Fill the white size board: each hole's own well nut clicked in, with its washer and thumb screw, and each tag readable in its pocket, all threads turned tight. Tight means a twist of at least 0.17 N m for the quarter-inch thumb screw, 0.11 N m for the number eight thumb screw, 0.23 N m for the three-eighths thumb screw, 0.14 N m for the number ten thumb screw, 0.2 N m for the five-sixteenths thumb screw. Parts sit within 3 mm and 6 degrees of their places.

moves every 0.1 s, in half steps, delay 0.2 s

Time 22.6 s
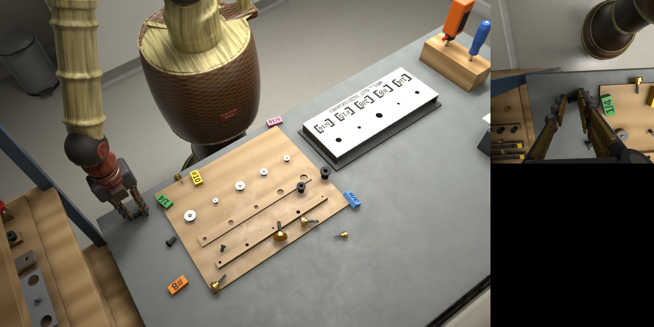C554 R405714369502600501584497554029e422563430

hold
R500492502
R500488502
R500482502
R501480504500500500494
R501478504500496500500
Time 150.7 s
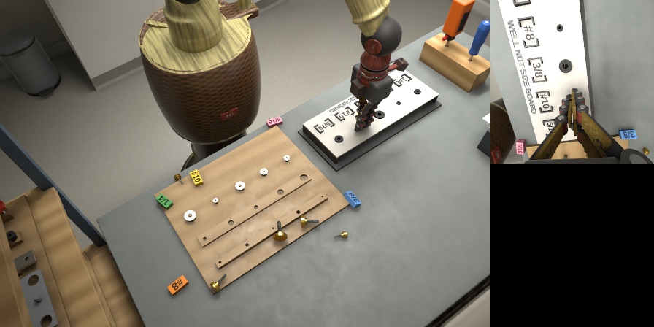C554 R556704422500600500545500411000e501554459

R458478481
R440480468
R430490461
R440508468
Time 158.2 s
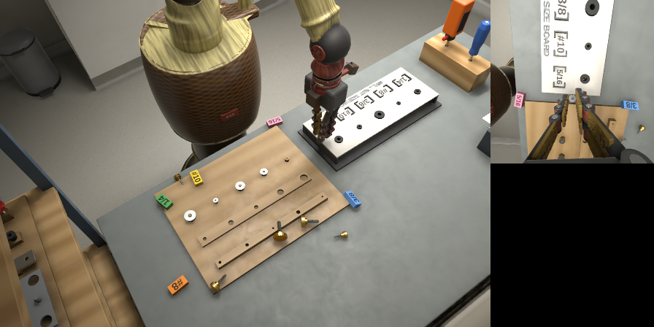C554 R530698414500600500567500426014e483546458

R584490528502450498500
R565498523502460498500
R548504520502468498500
R531508513502478498500
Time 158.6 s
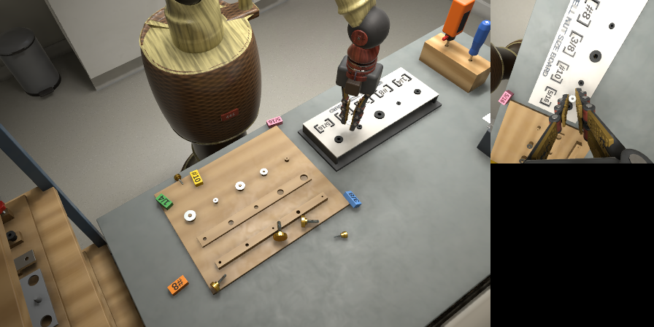C554 R549696420499600500590501456014e492548462

R517508507500488498500
R505508503500496498500
R498508502
hold
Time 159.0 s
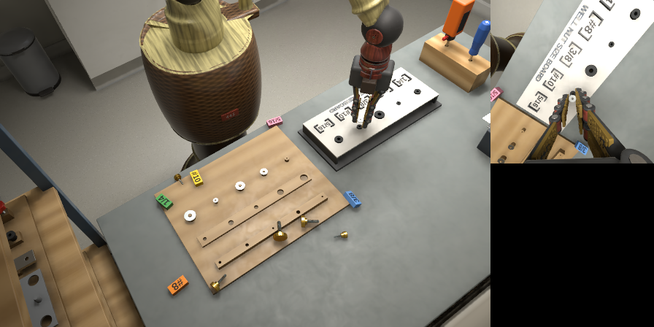C554 R555698422499600500595501469014e496551462

hold
R498496500
hold
hold
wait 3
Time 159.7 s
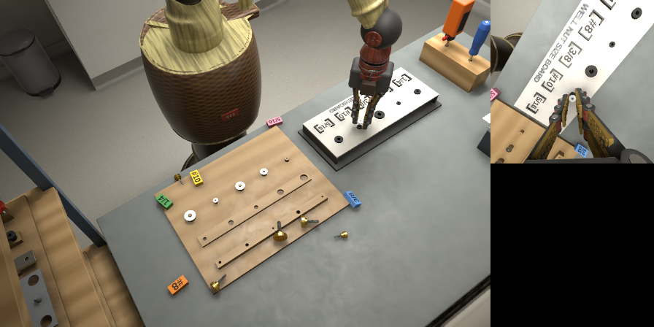C554 R555699422500600500595500469014e497551462

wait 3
R498502500
R498508500
R496516501
R498516500
R498512502
R498506502
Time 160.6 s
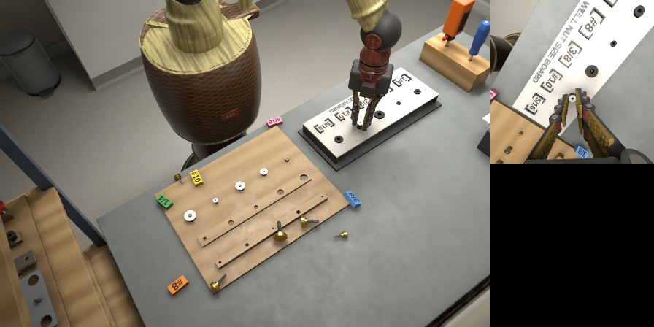C554 R555701422500600500595500469014e498552461

hold
R496500501
hold
hold
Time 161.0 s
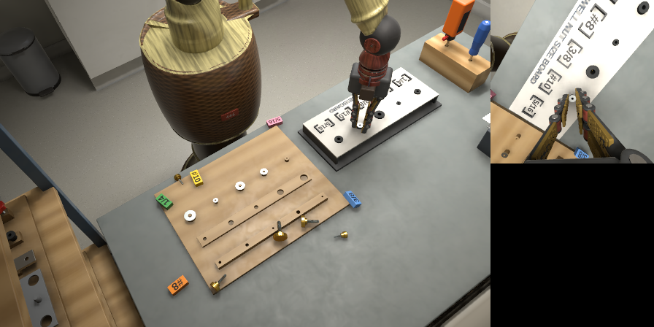C554 R555704422500600500595500469014e499553460

hold
R498496500500500500509
hold
hold
hold
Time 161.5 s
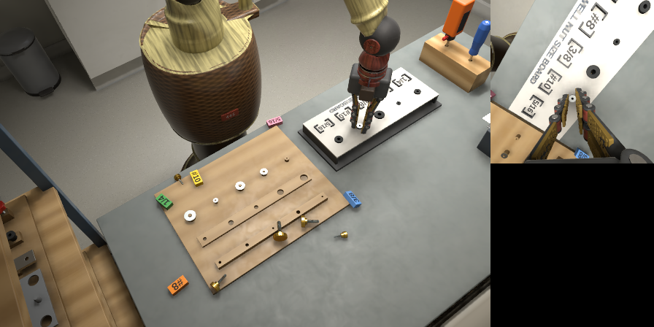C554 R555704422500600500595500469014e499554460

R496496503
hold
hold
hold
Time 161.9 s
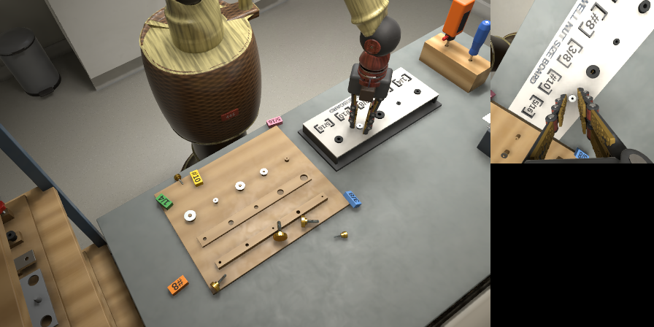C554 R555704422500600500595500469024e499554460

R498494500
R498490500
R498486500
R496484501500500500507
R489482498
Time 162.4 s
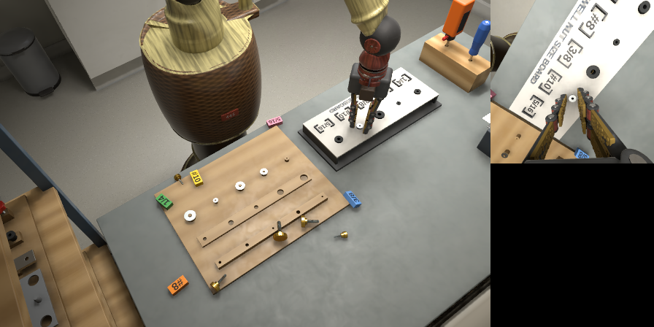C554 R555703422500600500595500469024e499553460

R481480495500504500500
R466480490500508500500
R452482482500510500500
R432484473500514500500
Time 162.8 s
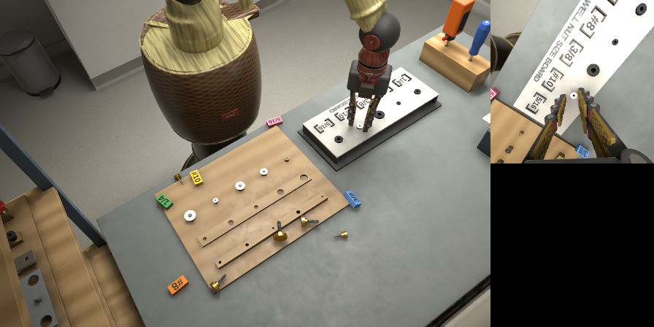C554 R554701422500600500595500468029e497552461

R417486468500518500500
R404490464500522500500
R396496461500522500500
R394500459498522500500
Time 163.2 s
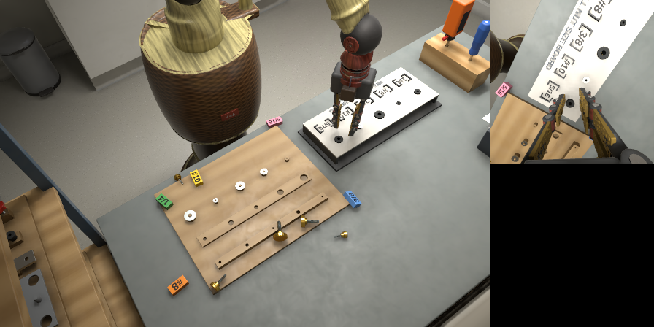C554 R542698417500600500591500459031e489548460

R394504459498524502500
R394506459498524502500
R396508459498524502500
R396510461498522502500
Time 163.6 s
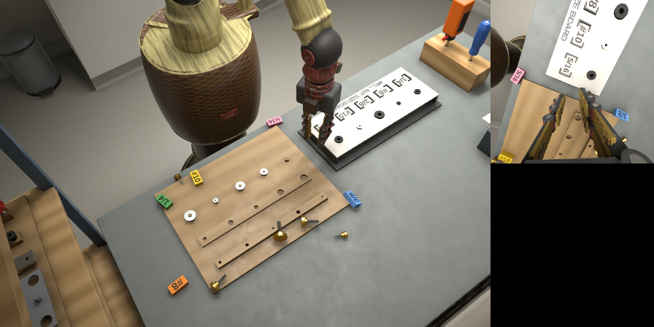C554 R521698408501600500583499445031e479545456

R402510462498522502500
R413512468498518502500
R429514474498516502500
R448514481498512502500
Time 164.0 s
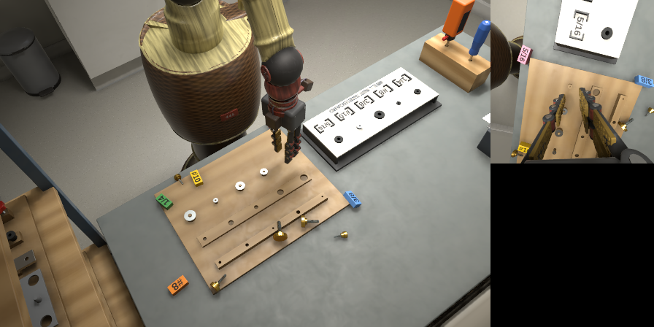C554 R501701400501600500574500432031e470545452

R463512486
R480508491500504500500
R489506498500502500500
R496502501
